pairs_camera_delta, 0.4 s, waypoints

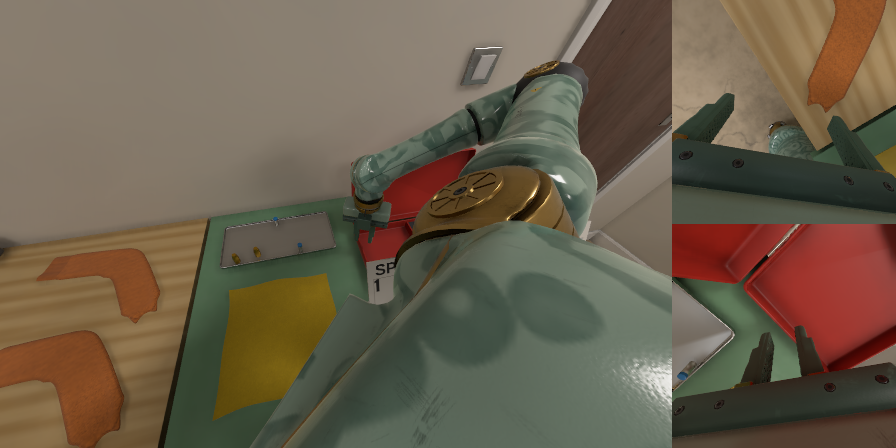R 77 36 625, 1 68 73, 97 18 -18, 26. L -464 341 245, -22 54 81, 54 -62 57, 110. Base. Head -57 48. Camera 1360, 0 -67 -74

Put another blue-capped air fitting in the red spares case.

R: position x=-148 y=+2 z=+8 rotation rx=+0.2 ry=-15.3 rz=-16.1 grip=+3 | L: position x=+0 y=+0 z=+0 | base forward=+0 left=+0 turn_left=+0.0
